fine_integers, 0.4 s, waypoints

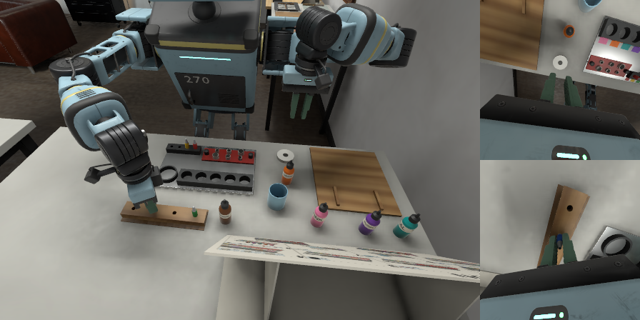R 620 -62 45, 0 1 -100, -86 -50 -1, 12. L 382 297 191, 0 0 -100, -1 -100 0, 18. Base. Camera 925 183 543, -70 -5 -71, -10 100 2
62032,-6207,4462,-27121,15577,44,1166,38166,29734,19094,-31383,86,-28,1819,0,0,0

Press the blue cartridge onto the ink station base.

57901,-6698,7980,-27118,15570,34,49,38124,29734,19116,-31384,87,-33,1820,1,0,0
